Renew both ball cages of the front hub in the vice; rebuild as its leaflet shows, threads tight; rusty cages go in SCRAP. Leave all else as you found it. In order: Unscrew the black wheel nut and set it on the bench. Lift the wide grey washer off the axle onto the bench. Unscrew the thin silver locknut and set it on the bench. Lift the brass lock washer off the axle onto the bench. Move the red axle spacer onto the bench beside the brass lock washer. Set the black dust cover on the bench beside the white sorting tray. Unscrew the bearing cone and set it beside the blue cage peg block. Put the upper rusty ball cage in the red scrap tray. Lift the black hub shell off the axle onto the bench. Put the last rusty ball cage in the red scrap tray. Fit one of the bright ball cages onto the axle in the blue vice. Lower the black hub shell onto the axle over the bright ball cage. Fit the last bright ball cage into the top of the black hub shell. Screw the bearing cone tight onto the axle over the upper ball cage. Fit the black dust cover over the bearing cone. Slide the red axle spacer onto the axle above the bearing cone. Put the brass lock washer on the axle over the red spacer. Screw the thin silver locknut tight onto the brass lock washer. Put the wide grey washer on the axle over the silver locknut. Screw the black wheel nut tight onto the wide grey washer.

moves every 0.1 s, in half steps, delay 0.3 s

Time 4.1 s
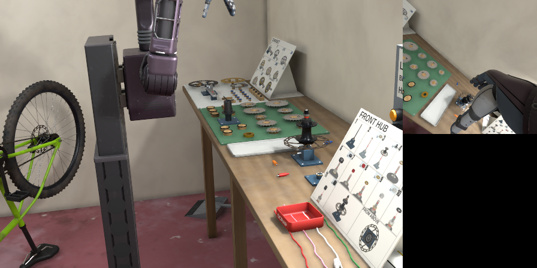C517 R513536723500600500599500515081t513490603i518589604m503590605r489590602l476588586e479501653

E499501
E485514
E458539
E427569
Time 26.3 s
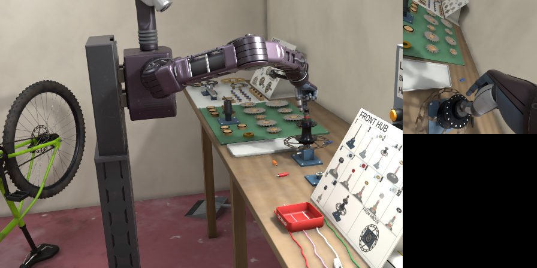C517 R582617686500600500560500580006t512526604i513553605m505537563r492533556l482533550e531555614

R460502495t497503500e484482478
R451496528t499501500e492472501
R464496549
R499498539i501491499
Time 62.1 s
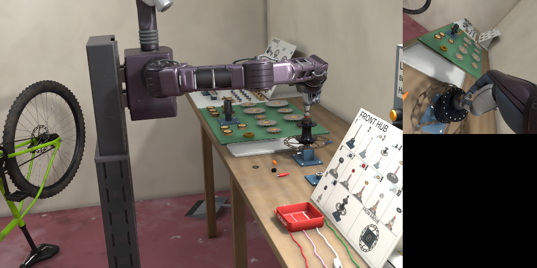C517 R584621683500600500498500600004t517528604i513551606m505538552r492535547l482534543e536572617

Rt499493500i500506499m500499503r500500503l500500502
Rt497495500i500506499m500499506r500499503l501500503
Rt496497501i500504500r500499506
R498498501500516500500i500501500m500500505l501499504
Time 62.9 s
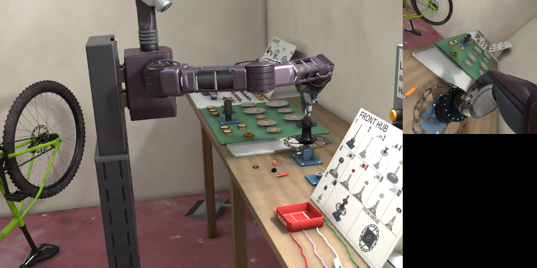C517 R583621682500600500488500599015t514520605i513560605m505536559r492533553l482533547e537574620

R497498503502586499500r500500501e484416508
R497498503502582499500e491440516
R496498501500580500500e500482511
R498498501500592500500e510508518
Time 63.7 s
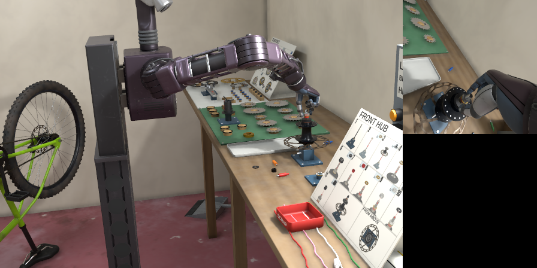C517 R583621682499600499590501543015t513520605i513558605m505537562r492533555l482533550e532555615

R496500501498614501500t499505500i500497500e499448630
R498496501497580499500t499506500i500495500e495462599
R499496503497536499500
Rt500506500i500495500
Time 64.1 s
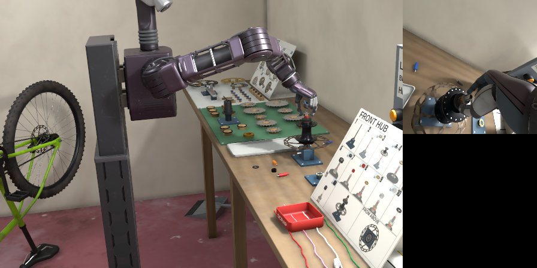C517 R583621682500600501594501466015t513520605i513558605m505537562r492533555l482533550e535551632

Rt500502500i500495500
Rt500501499i500495500
Rt500506498i500497499
Rt502519494i503485494m500500499r500501499l500500499
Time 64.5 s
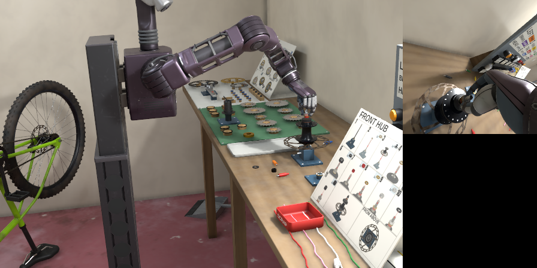C517 R583621682500600500576500435008t512525605i513553605m505537562r492533555l482533550e535546645

Rt503530487i505475487m500500497r500500498l500500498
Rt504535483i506470483r500500497l501500498
R498498501500498500500m500500497l501500498
R498498501500464500500i506471484m500500497r500500498l501500498
R498498501500422500500t504533483r500500498l500500498
R498498501503396501500m500500497r500500498l500500498e494520394
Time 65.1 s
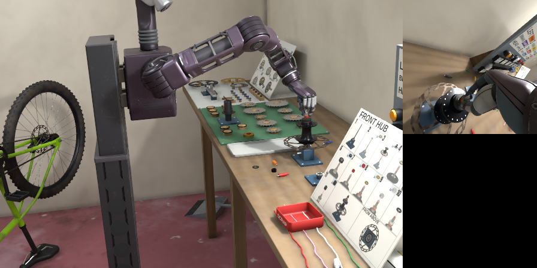C517 R583621682500600500576500435004t513527605i514550605m506537560r492533553l482533548e535546645

R498498501502388499500
R498498501502388499500t502532484m500500498r499500498l500500498e490548393
R497498503500390500500m500500498
R499498503500398500500
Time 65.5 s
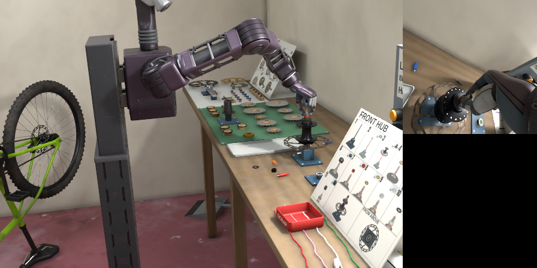C517 R583621682499600500599501484004t515528604i513551605m506537556r492533550l483533546e534547633

R497498503502408499500
R497498503502414499500t498531484i506470483m500501498r500501499l500501499
R497498503502414499500e505574473
R497498503502414499500
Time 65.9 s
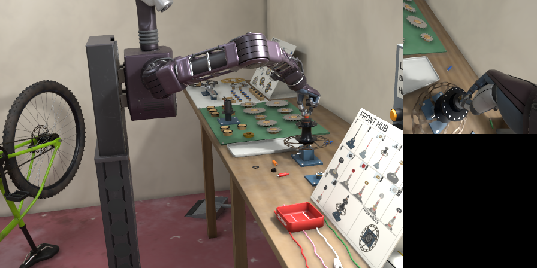C517 R583621682500600499583501555003t517528604i513551605m506537554r492533549l482533544e531554616

R498498501500408500500
R497498503500398500500
R497498503500414500500t499516494i503483493
R496498501502454499500t501500500i500499500
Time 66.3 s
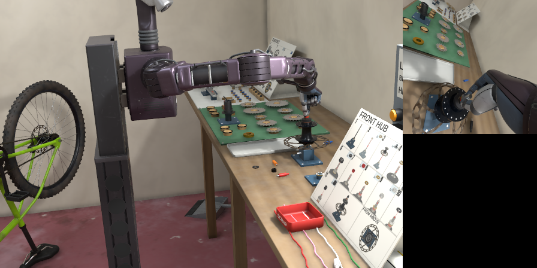C517 R584621682500600500537500593004t515528604i513551605m506538552r492534548l482534544e532566611

Rt500498500i500502500
Rt500496500i500504500
Rt499493500i500506500m500500502r500500502l500500501
Rt498494500i500506500m500498504r500499502l501498502
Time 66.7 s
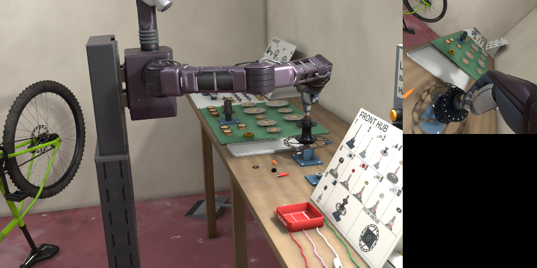C517 R584620682500600501491499600006t516527605i513553606m506538552r492534548l482534544e536574619

Rt498496500i500503500m500498506r500500505l500499504
R499500503500508500500t498499500i500500499m500499506r500500503
R499498503498544501500i500499500m500500505l500500502
R498498501497582499500t499500500i500499500m500500504r500500502l501500501e476462451
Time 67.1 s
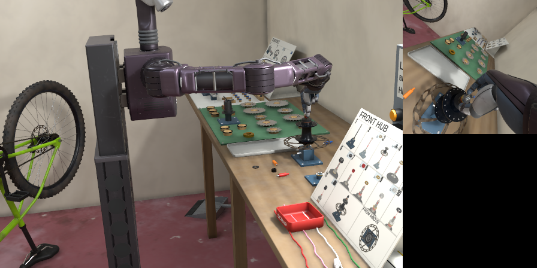C517 R583620682500600500491500600015t515521605i513559606m506537555r492533550l482533545e536574619

R496496501499594498500l501500501e475440458
R494496502502590499500l500500501
R497498503502586499500r500500502l500500501e488432502
R497500503502584499500l500500501e493448509
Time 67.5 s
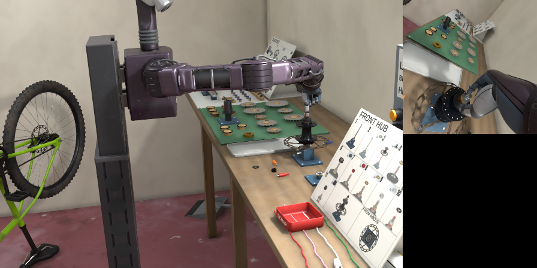C517 R584621682500600499529501596014t513520605i513559605m506536561r492533553l482532548e534571614

R497498503502584499500e502484512
R498498501500594500500l500500501
R500498500500604500500
R501498502499610498500e521478571
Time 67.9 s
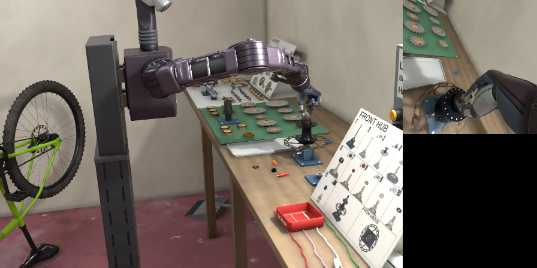C517 R583620682500600500578500563014t513520605i513558605m506536562r492533555l482532549e531558612

R499500504499612498500e519462595
R498500505498612501500e510444617
R499498503498610501500t500504500i500496500e500444627
R498496501497576499500t500505500i500495500
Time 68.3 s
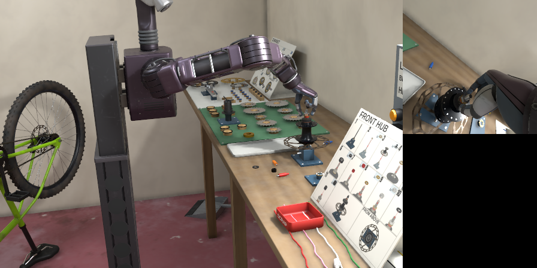C517 R583621682500600500600500496014t513520605i513558605m506536562r492533555l482532550e534557621

R498496501497534499500i500495500
Rt499504500i500494500
R497498499500502500500t499504500i500494500
R496498501t499500500i501494500e498494505
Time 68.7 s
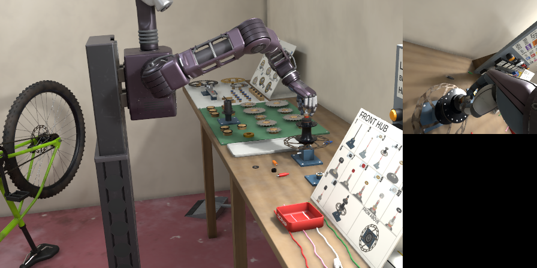C517 R583621683500600500579500438009t513524605i513555606m506536562r492533555l482532550e535547642

Rt500505498i501495498
Rt501518494i503484493m500500498r500501498l500501499
Rt503529488i505473486m500500497r500500497l501500498
Rt504533484i506470483
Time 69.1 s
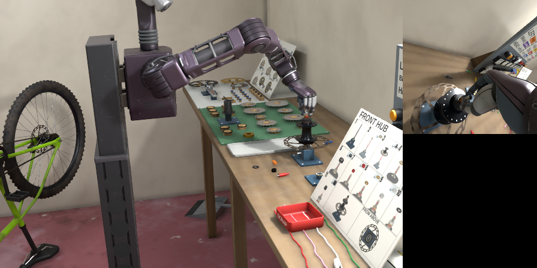C517 R583620682500600500578500437007t513524605i513551606m506536562r492533555l482532550e535547643

R497498503500496500500m500500497r500500498l501501498
R499498503500464500500i506470483m500500497r500500498l501500498
R498498501500422500500r500500498
R496500501500396500500m500500497r500500498l500500498e492518399
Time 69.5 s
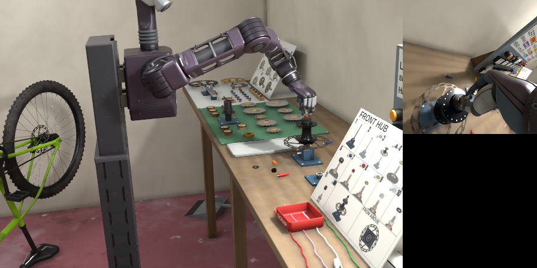C517 R583621682500600500578500437004t513527604i513550605m506536559r492534553l482532548e535547644

R499498503500388500500e492540386
R499498503501390502500t500530485m500500497r500500498l500500498
R497500503501392502500
R497498503502398499500
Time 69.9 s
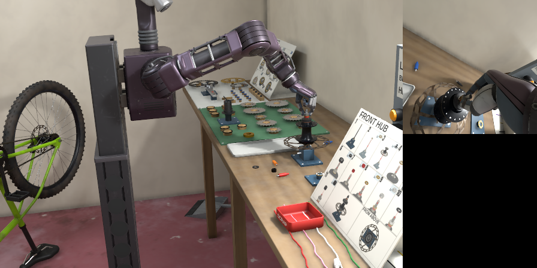C517 R583621682500600499599500488003t516527604i513550605m506536556r492534551l483533546e534548632

R497498503502410499500m500501499r500501498l500501499
R497498503502414499500e499552466
R497498503500414500500
R496498501500410500500
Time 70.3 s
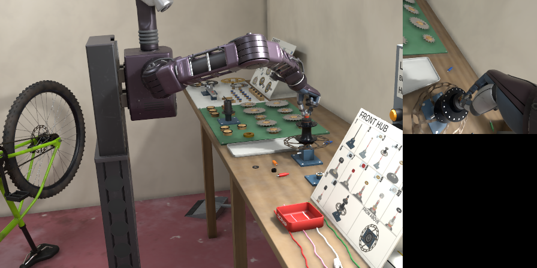C517 R584620682500600499582500558003t517527604i513550605m506536554r492533549l482533544e531554615

R496498501500404500500
R496498501500396500500t498529486i506470483r499501500
R494498502502416499500t498514495i503484494r500501500
Rt500499500i500500499r500499500
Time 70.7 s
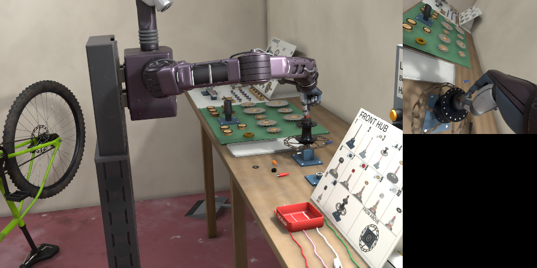C517 R584620682500600500534500594004t517528604i513550605m506537553r492534548l482534543e532566612

Rt500498500i500502500r500499500
R496498499t500496500i499504500
Rt499493500i500506500m500500502r500500502l500500501
Rt498494500m500498503r500500503l500499503
